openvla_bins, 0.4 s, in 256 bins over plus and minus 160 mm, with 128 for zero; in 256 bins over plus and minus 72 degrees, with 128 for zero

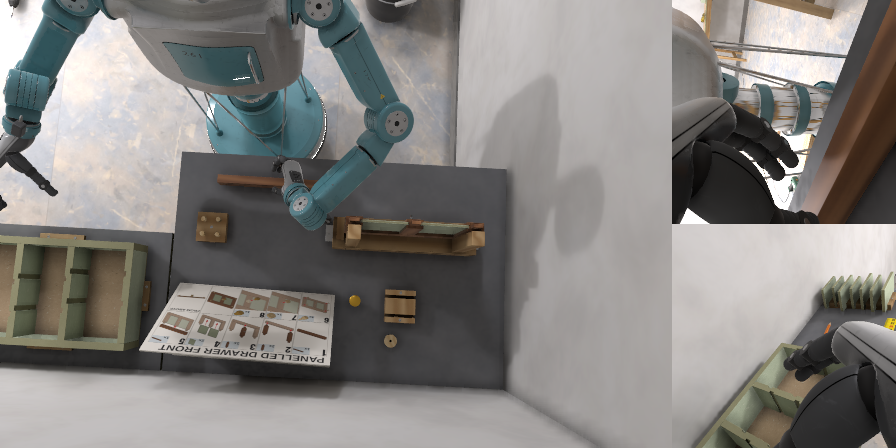R -634 -54 1091, 25 86 45, -97 23 10, 96, tips 15 -12 123, 21 106 124, 4 106 125. L -157 -118 1421, -58 6 82, -6 99 -12, 39, tips 15 -20 125, 24 -74 125, 6 -74 125. Base. Camera 2244, 0 -12 -99

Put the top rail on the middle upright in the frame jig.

128 128 128 128 128 128 255 128 128 128 128 128 128 128 128 128 128 130 140 128 128 128 105 128 128 128 128 128 128 128 128 128 128 128 128
